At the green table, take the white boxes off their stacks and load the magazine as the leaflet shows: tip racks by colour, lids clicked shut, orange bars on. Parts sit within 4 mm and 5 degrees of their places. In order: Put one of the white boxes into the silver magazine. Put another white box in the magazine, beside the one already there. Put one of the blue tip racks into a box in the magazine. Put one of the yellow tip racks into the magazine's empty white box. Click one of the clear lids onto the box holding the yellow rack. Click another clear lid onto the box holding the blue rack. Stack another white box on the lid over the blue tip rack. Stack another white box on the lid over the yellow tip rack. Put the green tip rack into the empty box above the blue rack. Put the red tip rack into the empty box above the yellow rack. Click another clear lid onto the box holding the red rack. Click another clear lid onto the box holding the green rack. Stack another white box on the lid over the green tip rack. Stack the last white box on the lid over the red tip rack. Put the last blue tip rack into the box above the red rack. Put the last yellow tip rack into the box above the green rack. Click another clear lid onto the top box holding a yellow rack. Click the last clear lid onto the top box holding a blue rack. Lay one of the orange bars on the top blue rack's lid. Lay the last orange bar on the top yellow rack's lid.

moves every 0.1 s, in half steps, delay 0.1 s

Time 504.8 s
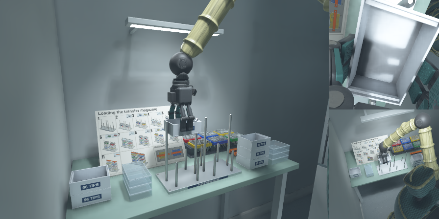C511 R519551423501600501541500409081e586396420

R503586499e432544508
R503586499500500500500e429546502
R503586499e431550503
R503586499
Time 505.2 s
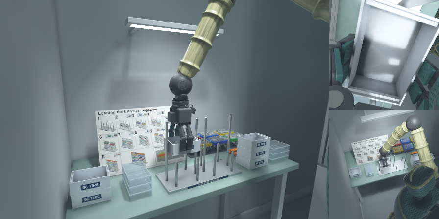C511 R519570423501600500541500409081e571407422

R502584501
R502580501
R502570501
R502550501
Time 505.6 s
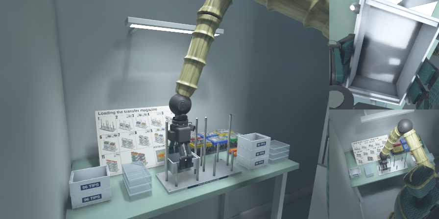C511 R519588423501600500541500409081e558418422

R502532501
R502520501
R502516501
hold
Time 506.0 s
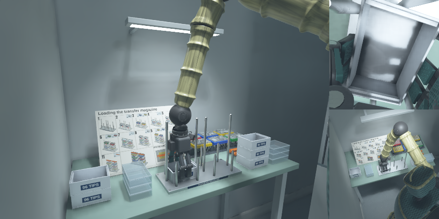C511 R519595423501600500540500409081e553422421

R502504501
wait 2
R502504501500500500514
R502504501500500500512
R502504501
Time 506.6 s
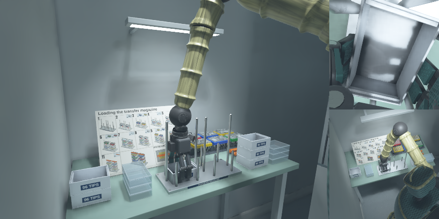C511 R519596423501600500540500409089e553423422

hold
R499492497
R499480497
R500460500
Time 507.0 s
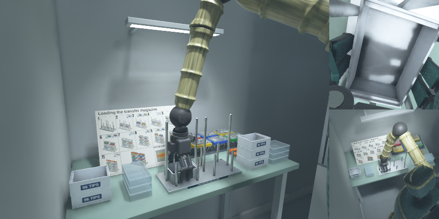C511 R519595423501600500540500409093e554421421

R500434500
R500412500
R500398500
R501392498e592434506
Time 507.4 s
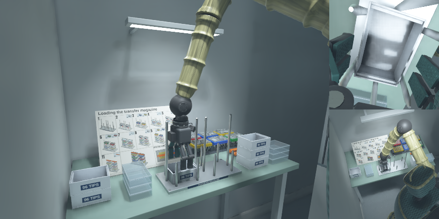C511 R519580423501600501540500409093e567409421

R500390500e596438504
R511394504498500499504e597444502
R532404512e603448503
R557422522e608456506
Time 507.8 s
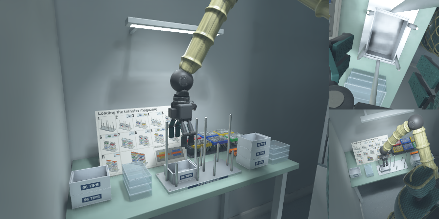C511 R521556424501600500541500409097e588396421

R582444530e609466509
R595464536e608476511
R601478537e602482512
R603488538e597488509
